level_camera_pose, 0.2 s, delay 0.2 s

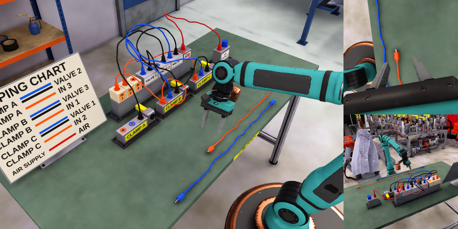R 147 806 813, -20 94 -28, -82 0 57, 55. Base. Camera 908, 0 67 74, 100 0 0
R537701453480594472418500557055 B500500500

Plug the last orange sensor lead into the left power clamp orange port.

R539711447471590467425501566055
